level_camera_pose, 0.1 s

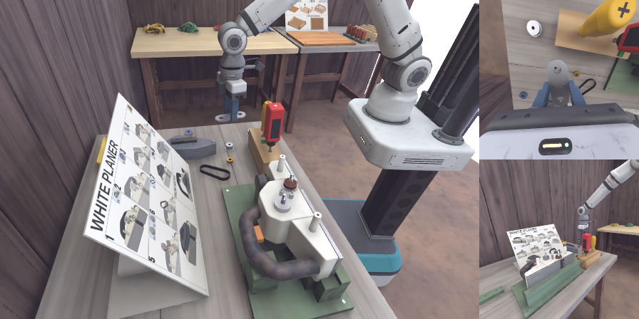R -11 405 729, 0 100 -1, 45 -1 -89, 37. Base. Camera 537, 3 63 78, 100 -4 0
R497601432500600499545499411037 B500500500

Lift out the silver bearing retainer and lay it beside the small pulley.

R494606446500600500535500406000
